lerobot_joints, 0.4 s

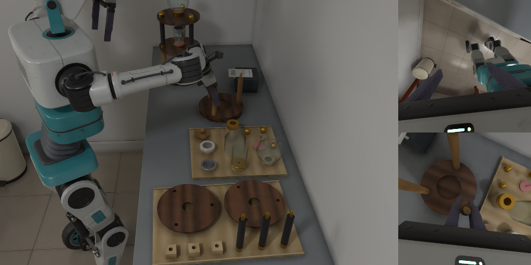R joints 97 19 -112 78 -100 66 -102, 609 -121 96, 33 -8 -94, -25 -97 0, 21. L joints 129 58 -97 116 -46 111 -115, 284 250 345, -26 0 -97, 0 -100 0, 128. Torso joints 396. Base. Camera -164 -1182 984, 42 65 -63, 84 -54 0
{"right_j1.pos": 96.6, "right_j2.pos": 19.4, "right_j3.pos": -112.0, "right_j4.pos": 78.4, "right_j5.pos": -100.1, "right_j6.pos": 66.4, "right_j7.pos": -102.2, "right_grip.pos": 16, "left_j1.pos": 128.9, "left_j2.pos": 57.8, "left_j3.pos": -97.2, "left_j4.pos": 115.8, "left_j5.pos": -45.7, "left_j6.pos": 110.8, "left_j7.pos": -115.2, "left_grip.pos": 100, "t1.pos": 396.1, "forward.pos": 0.0, "left.pos": 0.0, "turn_left.pos": 0.0}

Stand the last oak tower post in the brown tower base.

{"right_j1.pos": 96.5, "right_j2.pos": 19.4, "right_j3.pos": -111.8, "right_j4.pos": 78.1, "right_j5.pos": -99.8, "right_j6.pos": 66.5, "right_j7.pos": -102.6, "right_grip.pos": 26, "left_j1.pos": 128.9, "left_j2.pos": 57.8, "left_j3.pos": -97.2, "left_j4.pos": 115.8, "left_j5.pos": -45.7, "left_j6.pos": 110.8, "left_j7.pos": -115.2, "left_grip.pos": 100, "t1.pos": 396.0, "forward.pos": 0.0, "left.pos": 0.0, "turn_left.pos": 0.0}
